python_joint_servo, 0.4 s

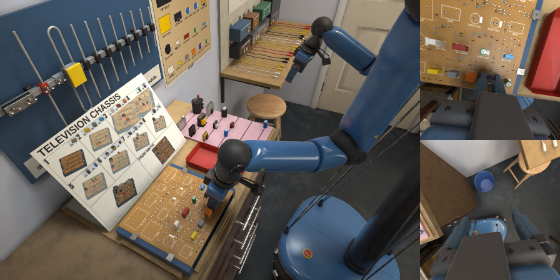R joints -10 -3 122 -3 -102 9, 456 -159 117, 30 0 -96, 0 -100 0, 94. L joints 56 3 106 10 -98 -41, 345 532 67, 25 5 -97, 21 -98 0, 17. Torso joints 811. Base. Camera 64 842 707, 49 -53 -69, -76 -64 -4
right.servo_j([-0.179, -0.051, 2.122, -0.052, -1.775, 0.157])
right.gripper.move(0.094)
left.servo_j([0.971, 0.058, 1.844, 0.183, -1.711, -0.721])
left.gripper.move(0.017)
torso.move(0.811)
base.move(0.000, 0.000, 0.000)

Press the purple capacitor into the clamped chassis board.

right.servo_j([-0.179, -0.051, 2.121, -0.052, -1.774, 0.157])
left.servo_j([0.971, 0.058, 1.845, 0.183, -1.714, -0.721])
left.gripper.move(0.032)
